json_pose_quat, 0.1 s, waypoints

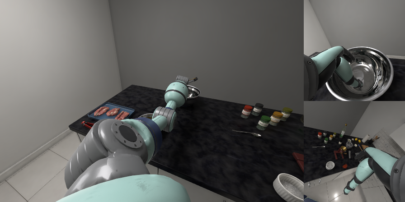R 454 10 500, 0 0 -100, 100 0 0, 96, tips 15 -12 123, 21 106 124, 4 106 125, -13 107 122. L 607 785 118, 43 8 -90, -17 -97 -16, 76, tips 15 -1 124, 21 -92 125, 4 -92 125, -12 -93 122. Camera 81 85 531, 29 81 -50, 94 -35 -1
{"right": {"position": [0.454, 0.010, 0.500], "rotation": [0.001, 0.708, 0.707, -0.001], "gripper": 0.096, "thumb": [0.015, -0.012, 0.123], "index": [0.021, 0.106, 0.124], "middle": [0.004, 0.106, 0.125], "ring": [-0.013, 0.107, 0.122]}, "left": {"position": [0.607, 0.785, 0.118], "rotation": [0.062, -0.969, 0.101, -0.217], "gripper": 0.076, "thumb": [0.015, -0.001, 0.124], "index": [0.021, -0.092, 0.125], "middle": [0.004, -0.092, 0.125], "ring": [-0.012, -0.093, 0.122]}}

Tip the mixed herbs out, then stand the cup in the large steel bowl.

{"left": {"position": [0.601, 0.774, 0.160], "rotation": [0.062, -0.969, 0.102, -0.216], "gripper": 0.075, "thumb": [0.015, -0.002, 0.124], "index": [0.021, -0.093, 0.125]}}
